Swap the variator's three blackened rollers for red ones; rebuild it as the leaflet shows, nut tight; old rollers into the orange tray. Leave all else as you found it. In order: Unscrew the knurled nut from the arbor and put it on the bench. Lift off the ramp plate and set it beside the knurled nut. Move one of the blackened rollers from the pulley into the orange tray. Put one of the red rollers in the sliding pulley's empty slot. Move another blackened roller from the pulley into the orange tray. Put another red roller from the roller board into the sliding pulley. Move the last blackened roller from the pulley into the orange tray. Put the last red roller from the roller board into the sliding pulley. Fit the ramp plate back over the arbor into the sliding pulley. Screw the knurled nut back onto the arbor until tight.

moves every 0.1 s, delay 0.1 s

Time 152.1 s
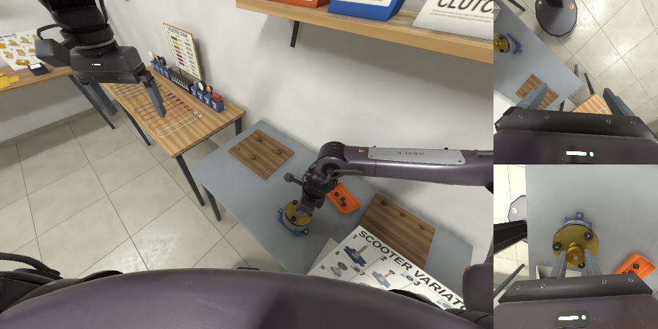C552 R553652313500600500556500583032e612549283 L436558334500600500400500506110e406490264

R500499499501546500500e500504500
R500499499501546500500
R500499499501545500500
R500499499500545500500
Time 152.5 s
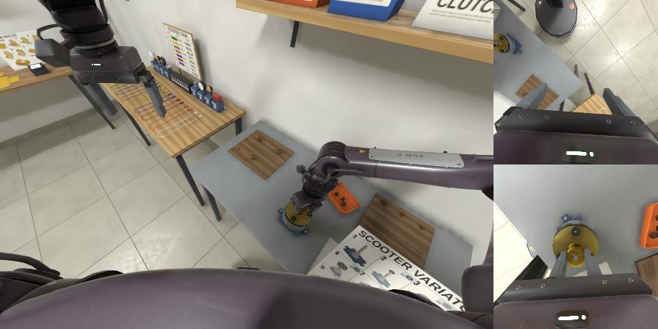C552 R553652313500600500596500527032e613552283 L436558335500600500400500506110e406490264

R500499499500546500500
R500499499500546500500e500503500
R501499499500545500500
R501500499500545500500
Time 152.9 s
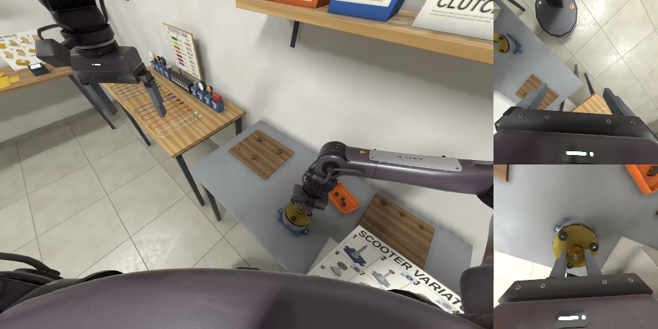C552 R553652313500600500591500459032e613555282 L436559335500600500400500506110e406490264

R501500499500546500500
R501500499500546500500
R501500498500544500500
R501500498500533500500e499501501
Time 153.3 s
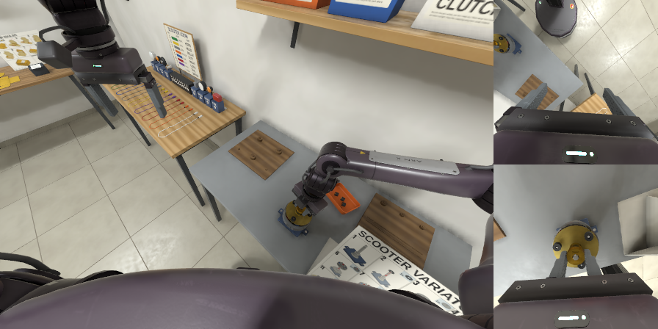C552 R553653313500600500544500410032e614558281 L436559335500600500400500506110e406490265

R500499499500493500500
hold
hold
hold
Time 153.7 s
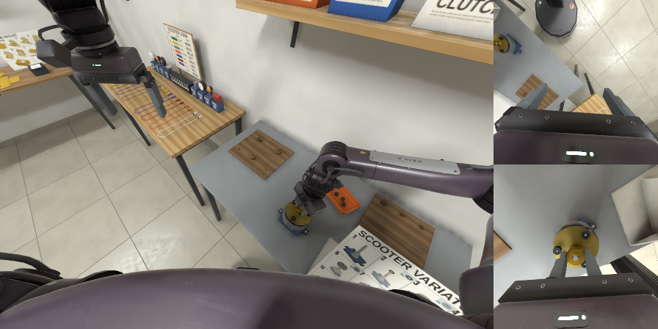C552 R553652313500600500534500406032e614557281 L436559335500600500400500506110e406490265

hold
R500499499500503500500
R500499499500508500500
R500499499500513500500
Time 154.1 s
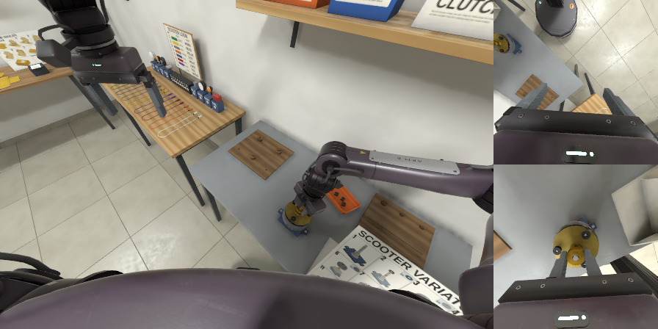C552 R553652313500600500532500405032e614557281 L436559335500600500400500506110e406490265

R500499499500517500500
R500499499500518500500
R500499499500518500500
R500499499500515500500
